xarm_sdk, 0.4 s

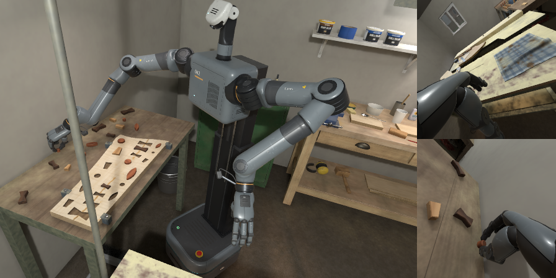R 679 -459 893, 10 -30 -95, 99 3 10, 3, tips 16 32 123, 24 57 125, 6 44 68, -13 40 60. L 323 456 984, 0 0 -100, -60 -80 0, 96, tips 17 13 122, 29 -106 123, 6 -107 125, -18 -107 121. Base. Camera 832 808 1725, -57 -62 -54, -77 63 11
right.set_servo_cartesian([679.4, -459.3, 893.3, 174.2, 17.2, 89.9])
right.set_gripper_position(24)
right.move_thumb(15.8, 31.6, 123.2)
right.move_index(24.4, 57.5, 124.5)
right.move_middle(5.6, 44.0, 67.8)
right.move_ring(-13.3, 40.3, 59.6)
left.set_servo_cartesian([322.8, 455.7, 984.3, -179.8, -0.2, -36.6])
left.set_gripper_position(850)
left.move_thumb(16.9, 12.6, 122.0)
left.move_index(29.1, -106.0, 123.5)
left.move_middle(5.6, -106.9, 124.6)
left.move_ring(-18.0, -107.0, 121.0)
base.move(0.0, 0.0, 0.0)

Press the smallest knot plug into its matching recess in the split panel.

right.set_servo_cartesian([604.6, -414.2, 913.6, 174.5, 17.1, 79.0])
right.set_gripper_position(4)
right.move_thumb(18.7, 41.3, 120.5)
right.move_index(23.5, 47.8, 120.7)
right.move_middle(5.6, 43.9, 65.1)
right.move_ring(-13.2, 41.3, 57.6)
left.set_servo_cartesian([322.0, 456.0, 984.4, -179.8, -0.2, -36.6])
base.move(-0.1, 0.0, 0.0)
